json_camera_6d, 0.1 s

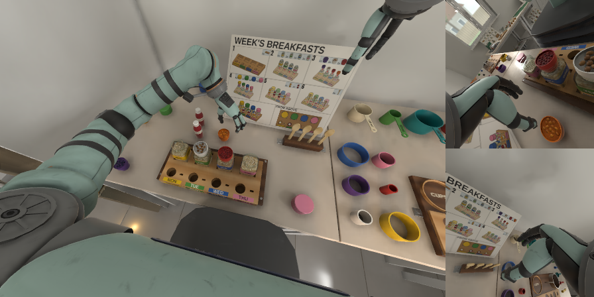R 264 -175 290, 3 49 87, 75 -59 30, 63, tips 12 1 105, 18 77 106, 3 77 105. L 24 -81 512, 4 49 87, -82 -48 31, 54, tips 12 -6 105, 18 -72 106, 3 -72 105. Base. Head 13 52. Camera 1324, -3 -48 -87
{"right": {"position": [0.264, -0.175, 0.290], "rotation": [-0.663, -0.643, 0.384, 0.748, -0.591, 0.302], "gripper": 0.063, "thumb": [0.012, 0.001, 0.105], "index": [0.018, 0.077, 0.106], "middle": [0.003, 0.077, 0.105]}, "left": {"position": [0.024, -0.081, 0.512], "rotation": [-0.564, 0.730, -0.386, -0.825, -0.475, 0.306], "gripper": 0.054, "thumb": [0.012, -0.006, 0.105], "index": [0.018, -0.072, 0.106], "middle": [0.003, -0.072, 0.105]}, "base": [0.000, 0.000, 0.000], "head": [0.227, 0.911]}

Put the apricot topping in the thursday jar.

{"right": {"position": [0.264, -0.175, 0.291], "rotation": [-0.663, -0.643, 0.384, 0.748, -0.591, 0.302], "gripper": 0.063, "thumb": [0.012, 0.001, 0.105], "index": [0.018, 0.077, 0.106], "middle": [0.003, 0.077, 0.105]}, "left": {"position": [0.006, -0.088, 0.537], "rotation": [-0.589, 0.717, -0.373, -0.807, -0.500, 0.312], "gripper": 0.054, "thumb": [0.012, -0.005, 0.105], "index": [0.018, -0.072, 0.106], "middle": [0.003, -0.072, 0.105]}, "base": [0.000, 0.000, 0.000], "head": [0.227, 0.911]}
